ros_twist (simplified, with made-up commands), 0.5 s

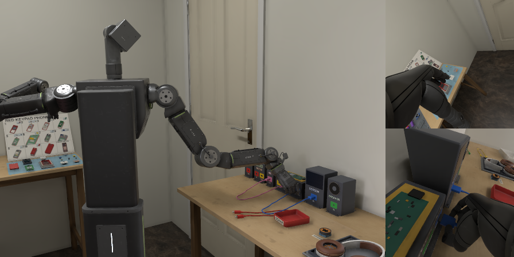R 116 -759 27, 29 -33 -90, -89 -43 -13, 6, tips 12 27 90, 15 53 92, 6 38 52, -8 36 47, -18 35 43. L 391 413 343, 0 0 -100, -100 0 0, 81, tips 13 10 103, 18 -89 104, 3 -90 105, -11 -90 102, -24 -88 86. Base. Camera -1445 -340 623, 98 2 -18, 2 -100 -2

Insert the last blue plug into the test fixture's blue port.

right_twist: {linear: {x: 0.006, y: -0.008, z: 0.000}, angular: {x: 0.00, y: 0.00, z: 0.00}}
right_gripper: {position: 0.000}
right_thumb: {thumb_x: -0.003, thumb_y: -0.001, thumb_z: 0.002}
right_index: {index_x: 0.000, index_y: -0.001, index_z: -0.004}
right_middle: {middle_x: 0.000, middle_y: 0.000, middle_z: 0.000}
right_ring: {ring_x: 0.000, ring_y: 0.000, ring_z: 0.000}
right_little: {little_x: 0.000, little_y: 0.000, little_z: 0.000}
left_twist: {linear: {x: -0.001, y: 0.000, z: 0.000}, angular: {x: 0.00, y: 0.00, z: 0.00}}
left_gripper: {position: 0.081}
left_thumb: {thumb_x: 0.000, thumb_y: 0.000, thumb_z: 0.000}
left_index: {index_x: 0.000, index_y: 0.000, index_z: 0.000}
left_middle: {middle_x: 0.000, middle_y: 0.000, middle_z: 0.000}
left_ring: {ring_x: 0.000, ring_y: 0.000, ring_z: 0.000}
left_little: {little_x: 0.000, little_y: 0.000, little_z: 0.000}
cmd_vel: {linear: {x: 0.000, y: 0.000}, angular: {z: 0.000}}
